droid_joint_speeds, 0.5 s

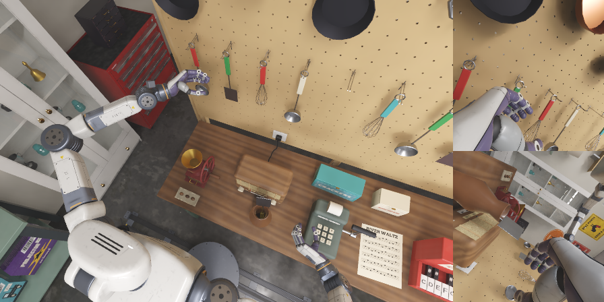R joints 65 96 -115 98 25 59 -51, 411 -422 351, 96 24 -15, -25 97 0, 44, tips 15 17 124, 21 76 125, 4 76 125, -13 76 122, -28 79 109. L joints 114 49 -110 90 -52 5 -135, 695 123 704, 23 -92 -31, -96 -16 -23, 43, tips 15 -18 124, 21 -76 125, 4 -76 125, -12 -77 122, -27 -79 109. Torso joints 942. Camera 196 -269 1392, 36 26 -90, 41 -91 -10

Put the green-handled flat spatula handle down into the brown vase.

[0.00, 0.00, 0.01, 0.01, -0.01, -0.02, 0.01, 0.54, 0.000, 0.000, 0.000, 0.000, 0.000, 0.000, 0.000, 0.000, 0.000, 0.000, 0.000, 0.000, 0.000, 0.000, 0.000, 0.61, -0.42, -1.01, 0.25, 0.79, -0.81, 0.01, 0.55, 0.000, 0.000, 0.000, 0.000, 0.000, 0.000, 0.000, 0.000, 0.000, 0.000, 0.000, 0.000, 0.000, 0.000, 0.000, -0.001]
